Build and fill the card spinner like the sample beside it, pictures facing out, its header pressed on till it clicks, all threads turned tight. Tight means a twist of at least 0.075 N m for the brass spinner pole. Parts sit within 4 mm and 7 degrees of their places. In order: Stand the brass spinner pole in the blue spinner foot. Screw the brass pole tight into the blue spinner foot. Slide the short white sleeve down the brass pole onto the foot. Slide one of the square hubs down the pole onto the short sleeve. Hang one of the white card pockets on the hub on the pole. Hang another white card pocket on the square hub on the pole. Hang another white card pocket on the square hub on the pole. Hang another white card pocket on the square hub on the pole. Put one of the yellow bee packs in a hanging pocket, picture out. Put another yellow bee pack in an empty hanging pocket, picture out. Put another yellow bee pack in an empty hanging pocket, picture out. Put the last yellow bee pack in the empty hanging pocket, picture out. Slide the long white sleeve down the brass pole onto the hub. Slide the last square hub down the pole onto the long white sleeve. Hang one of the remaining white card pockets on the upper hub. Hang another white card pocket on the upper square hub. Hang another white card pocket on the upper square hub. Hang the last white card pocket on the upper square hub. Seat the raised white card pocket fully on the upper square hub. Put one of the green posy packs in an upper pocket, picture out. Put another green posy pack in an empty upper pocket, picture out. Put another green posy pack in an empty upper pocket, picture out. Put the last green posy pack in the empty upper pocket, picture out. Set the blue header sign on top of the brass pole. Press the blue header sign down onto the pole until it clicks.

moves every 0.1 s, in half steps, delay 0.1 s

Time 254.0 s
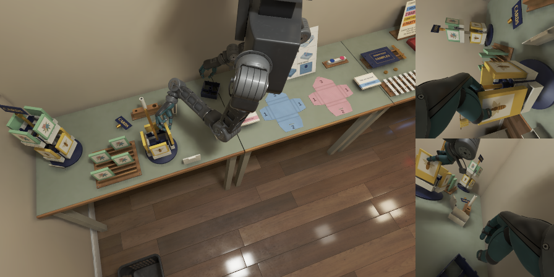C562 R496782514474596500404474494024t515527624i524566625m506566626r490540566e617710522 L445772416521564426596500527009t515466624i523442625m506442625r490457556e521733392

L499502502496506501500
L498502501496506501500t502487496
L498502501496506501500
L497502503498508501500
L499502502498508501500
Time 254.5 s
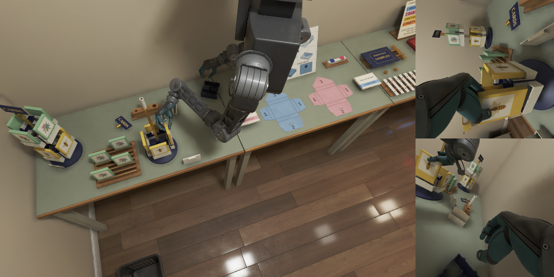C562 R496782514474596500404474494024t515527624i524566625m506566626r490540566e617710522 L445772416517562423597501523009t515467624i523442625m506442625r490457556e521733391

L501504502496506501500
L498506501496504501500
L498508501
L500510500500502500500
L500512500
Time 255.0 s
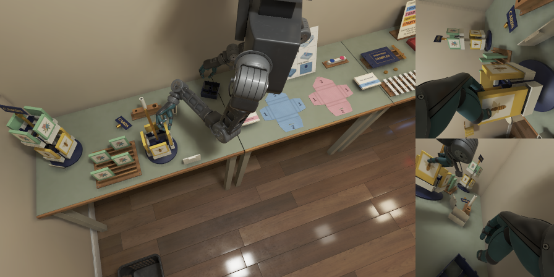C562 R496782514474596500404474494024t515527624i524566625m506566626r490540566e617710522 L444774416514560421598502518009t515467624i523442625m506442625r490457556e521733391

L500512500
L499510498
L502510499502498501500
L501512498504498501500
L501512498504498501500
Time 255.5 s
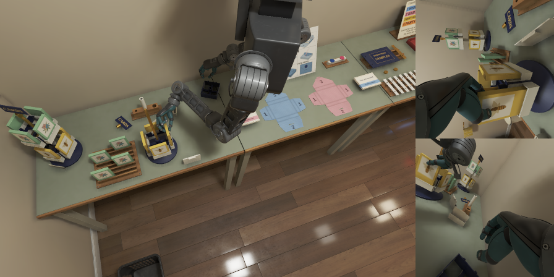C562 R496782514474596500404474494024t515527624i524566625m506566626r490540566e617710522 L444777416513561422598502519009t515467624i523442625m506442625r490457556e521733391

L501510498
L501510498502498501500
L502510499504498501500
L502510499
L502508499502498501500
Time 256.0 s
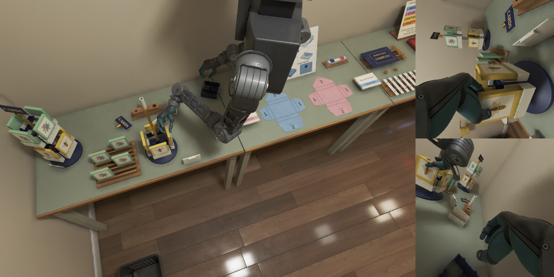C562 R496782514474596500404474494024t515527624i524566625m506566626r490540566e617710522 L445780416514563424598502520009t515467624i523442625m506442625r490457556e522733391

hold
L500502500
hold
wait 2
L498502501
L498506501
